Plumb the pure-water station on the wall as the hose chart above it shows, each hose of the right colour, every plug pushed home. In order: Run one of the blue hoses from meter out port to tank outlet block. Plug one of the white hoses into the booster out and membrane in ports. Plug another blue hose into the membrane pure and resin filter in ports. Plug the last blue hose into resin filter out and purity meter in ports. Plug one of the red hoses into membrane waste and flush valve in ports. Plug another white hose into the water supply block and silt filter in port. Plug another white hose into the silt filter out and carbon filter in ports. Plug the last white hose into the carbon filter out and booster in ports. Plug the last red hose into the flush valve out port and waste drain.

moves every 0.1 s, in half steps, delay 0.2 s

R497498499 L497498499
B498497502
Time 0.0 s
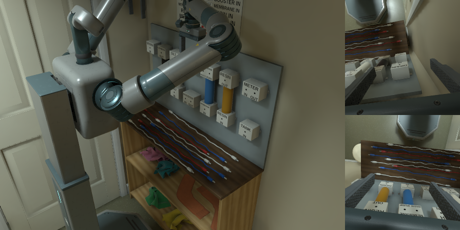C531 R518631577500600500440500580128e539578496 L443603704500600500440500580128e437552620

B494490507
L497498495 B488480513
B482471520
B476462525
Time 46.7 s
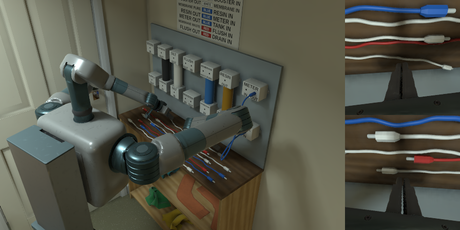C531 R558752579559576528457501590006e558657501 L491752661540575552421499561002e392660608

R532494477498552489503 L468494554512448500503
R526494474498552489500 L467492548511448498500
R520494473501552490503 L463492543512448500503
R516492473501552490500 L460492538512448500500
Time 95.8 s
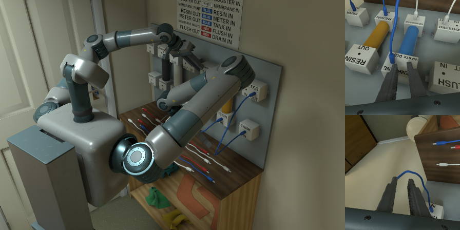C531 R534697509567571480492534594022e550602488 L528646610560575529429534561021e404612597

R453540461511536495500e479524549 L408520550502452513500
R460540468509532496500e482526543 L409546547502454513500
R469542477509530496500e487530539 L411572546502458513500
R476544485509528496500e496538534 L413598547503460512500
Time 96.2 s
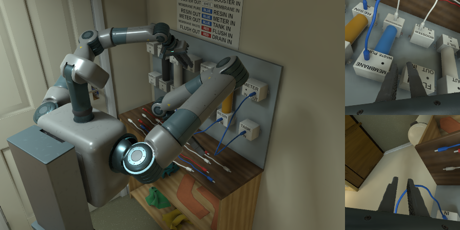C531 R527704503565571472511528595021e546606496 L514649618545578543413528540021e399608596

R482546490509526496500e498538530 L417612545502462511500
R485548491509526496500e500540526 L416620543502462511500
R485548491509526496500e499538524 L415622538502464511500
R483548492511526498500 L413622535502464511500
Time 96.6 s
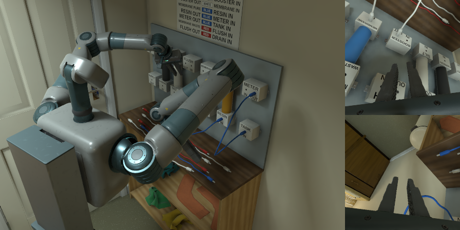C531 R524711502561571466526522594021e545611501 L500666626530580552405522521021e395612599

R481546493511526498500 L411624532500464512500
R481548493508526497500 L410624530500464512500
R481548496508526497500 L410624527502464511500
R481550496509524496500 L409622526502462511500
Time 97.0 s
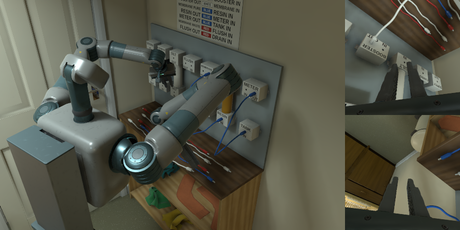C531 R521719501557572461540517590021e545618505 L486686632514581557401517501021e393620602

R479550497509524496500 L407622522502462511500e501556516
R478552495509526496500 L408622519502462511500
R479552497509526496500 L407622515502462511500
R479552497509526496500 L408622512502462511500
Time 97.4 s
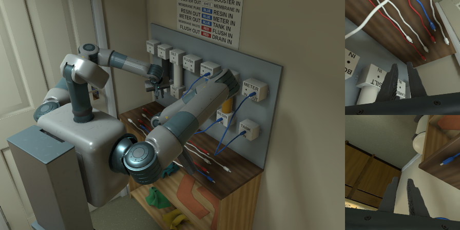C531 R518727500553573456553512584021e544625509 L472706636498580560402511481021e392629605

R478554500511526498500 L407622511502462511500
R477554501511528498500 L406622506502462511500
R479554501511528498500e509556506 L407620503501462509500
R492550510509524496500e519566497 L417610501501464509500
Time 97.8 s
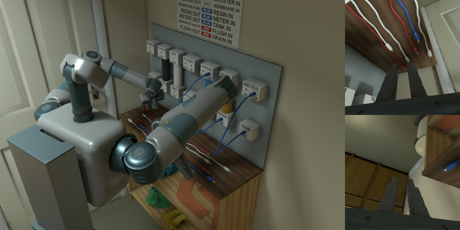C531 R515736500548574452565507576021e544632511 L457726638481579558408506461021e392640607

R509546521509522496500e527558487 L433594503501468509500
R538536540508516497500 L457570504500476507500
R564528558506512498500 L479546504501484504500
R585522571504508499500 L494528506501488504500
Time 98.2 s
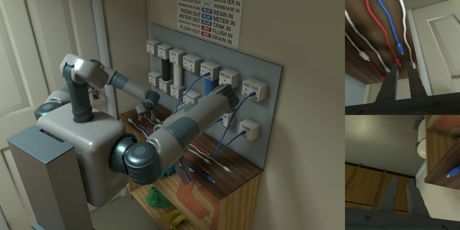C531 R515744504543575450574502567021e548641510 L445743639467578553417502445021e393651608

R596520578502506499500 L503518508501490502500
R599518579502506499500 L507514507501492502500
R594516575503504498500e512512490 L509512506501494502500
R578512561 L506510506501494502500
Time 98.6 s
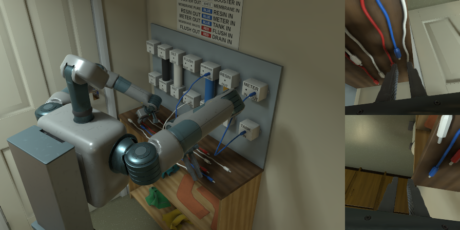C531 R529747516541576449577501563021e552643507 L445747641462577551420501440021e396654608

R557508544503502498500e507516496 L505506504
R535504525e507518496
hold
L499498498
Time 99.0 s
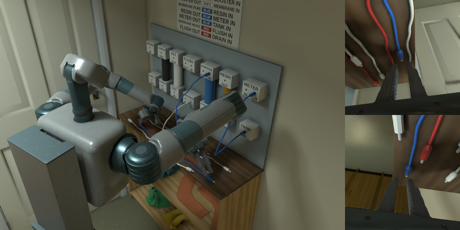C531 R540749524540576449579500562021e553645505 L446749642460577550422500438021e398656607

hold
hold
hold
R499506498501498502500 L502506499
R499516498 L502516499498498501500
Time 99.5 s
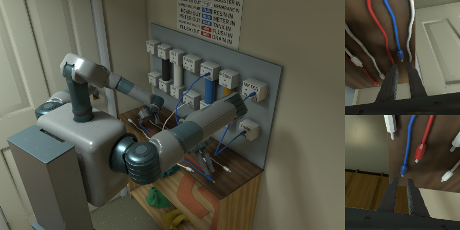C531 R541749525540576449579500562021e554646505 L446749642460577551422501438021e398656607

R499526498 L502526499
R499532498501498502500 L502530499
R499532498 L501532497
R499530498 L499530498
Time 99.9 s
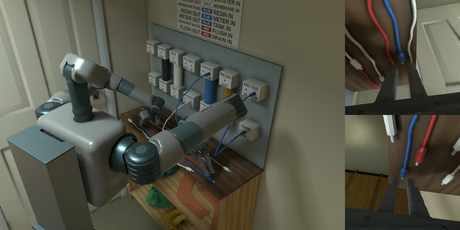C531 R541753525540577450578500563021e554648505 L446752642459577550422500437021e400658607

R499526498 L499526498
R499522498e503534501 L499520498
L501514497
hold
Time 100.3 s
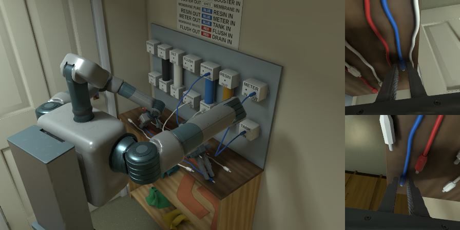C531 R540757525540577450578500563021e553652506 L446757642459577549422500437021e401661606

hold
R500500500
hold
R500500500500500500478 L499506498499500498479
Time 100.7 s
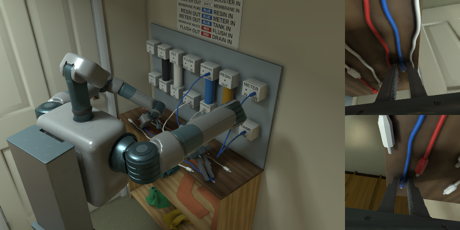C531 R540758525540577450578500563021e554654505 L446757642459576550422499437021e401662606

hold
hold
hold
R499498498
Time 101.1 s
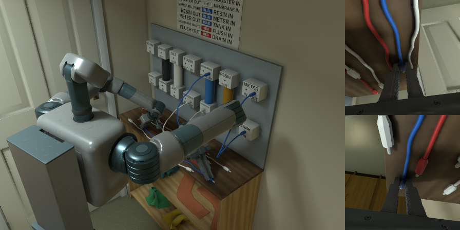C531 R541759525540577450578500563014e554654505 L446757642458576549423499437014e401662606

hold
L502506499501500497500
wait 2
R496488498 L498494497
R494474494 L496482493
R483452489500496500500 L486458485501504497500
R473432480500492500500 L474432474500508500500
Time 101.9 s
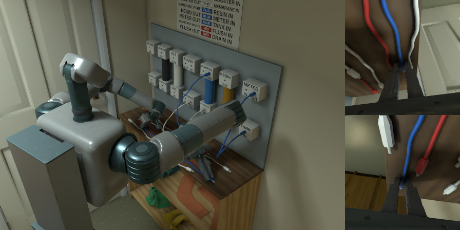C531 R540757525540577450578500563014e554653505 L446757642459577550423499437014e401661606

R458420468500480500500 L459416462500518500500
R449414462500470500500 L451412453500528500500
R445414459497462499500 L449414447500538500500
R449412462497458499500 L459414443498544501500
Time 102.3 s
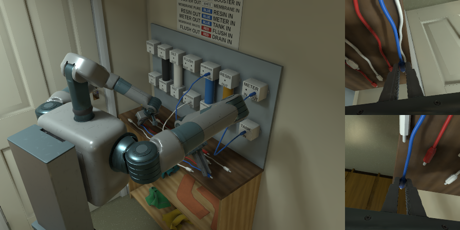C531 R535746521544577455571500570014e555644504 L441746637464577553417500444014e391652608

R468406466497458499500 L483408442498542501500e441428498
R492396469498460501500e499412472 L511402440498540501500
R516386473498464501500 L542392439501536502500
R532380477498468501500 L563388440501532502500
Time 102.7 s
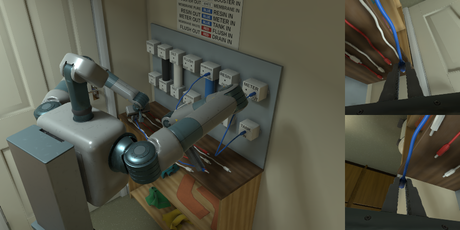C531 R529731516554577466553500585014e553633502 L437732628478577560406501465014e380641609

R541376478500470500500 L575384439501530502500
R542374480500472500500 L578384440500530500500
R542374480499472498500e522412405 L579384439500530500500
R540374481499472498500e516414399 L578386437500530500500
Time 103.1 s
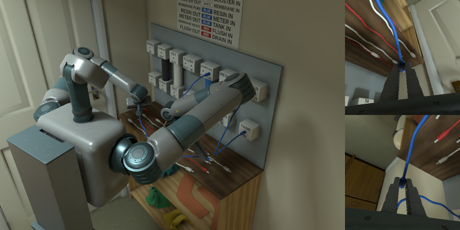C531 R534712513558578476537500593014e557617490 L448714619488577563402500482014e383629606

R538374482499470498500e514418393 L577386435500530500500
R537376483500470500500 L578386433500528500500
R535376484500472500500 L580386432500528500500
R533376485499472498500e499434384 L578388430500528500500e541426464
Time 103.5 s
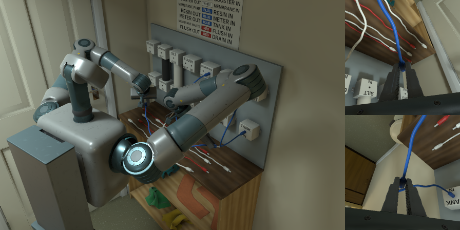C531 R541692511561578486521500598014e559603473 L461696609499577564400500498014e389617602

R532376487499472498500e488428382 L577388431500530500500
R529376486499472498500e488438382 L576388429499530498500
R526376485500472500500e493458383 L575388428499530498500
R525378486502472499500 L575388428500528500500
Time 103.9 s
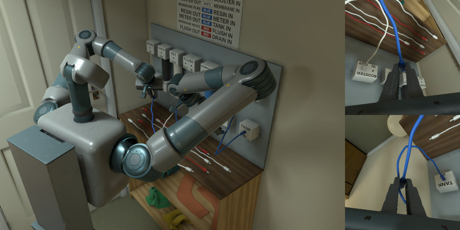C531 R546673508563578496506501600014e559592453 L474678598509577563401500514014e395606596

R525378486502472499500 L576390427500528500500
R523380485499472498500 L575392425500528500500
R523384488499472498500e499498415 L576394427499530498500
R523392492499472498500e499502425 L578402430499530498500
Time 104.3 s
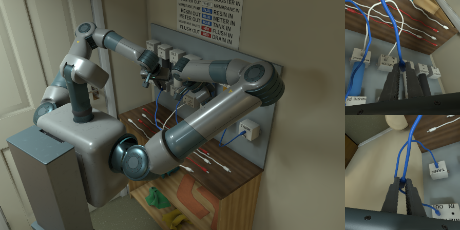C531 R550653506562578506490500599014e559589435 L486660587519577561404500529014e401596588

R529414508502470499500 L592424443501532497500
R537442524502466499500 L608450456501534497500
R548474541502464499500 L628480474501536497500
R555500555499462498500 L642500487501538497500
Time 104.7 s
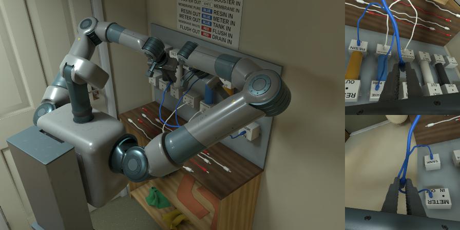C531 R555639507560578517473500596014e560591424 L501647577529577556411500545014e408591582

R556512561499460498500 L648514492502540499500e578540492
R554518565502460499500 L648518492501542497500e580546491
R550518563502460499500 L643520493501542497500e579550489
R551520560502464499500 L637520494501538497500
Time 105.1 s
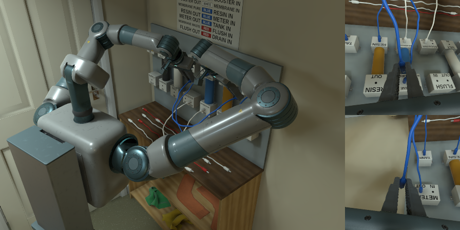C531 R565640516555578529453501588014e565599422 L524648575540578549422500563014e421597580

R550522556502470499500 L620522505501530497500
R550520551502480499500 L598520515501522497500
R539514542502488499500 L566516521
R526508529 L539508520
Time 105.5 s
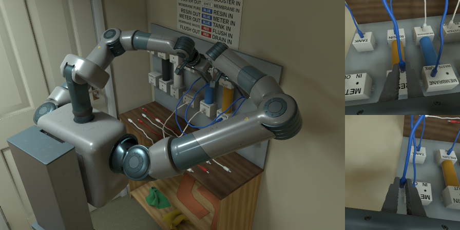C531 R573644525549578538439500579014e569606422 L545652575548578541435500576014e433604578

R511502514 L516504514
R503498505
hold
hold
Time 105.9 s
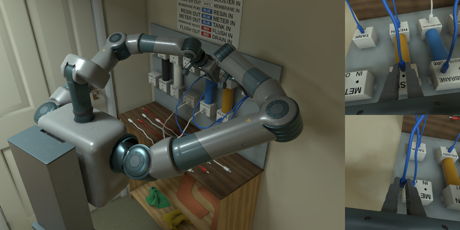C531 R577645529549578540437500577014e570608423 L550653578550577540437501578014e436607577

L497498499
hold
hold
hold
